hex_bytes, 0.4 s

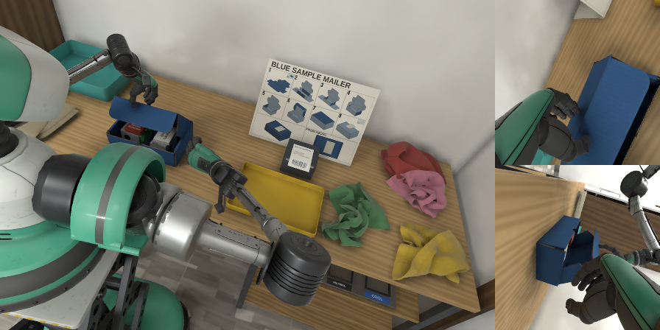R -40 723 680, 7 39 92, -99 -8 11, 22, tips 15 29 124, 21 65 125, 4 65 125, -13 66 122, -27 68 109. L -261 664 811, -32 95 -6, -62 -26 -74, 40, tips 16 -25 123, 20 -79 125, 4 -81 124, -12 -87 122, -27 -87 109. Base. Camera 854, 10 75 66, 99 -14 0

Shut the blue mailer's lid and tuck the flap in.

7D761F7B1873806A74C3C80080080080080080080080080080080080080080080085A8318D7AD37FB76164F7F48ED81E80A78680B8007C680D8007FA80080180D803800800800
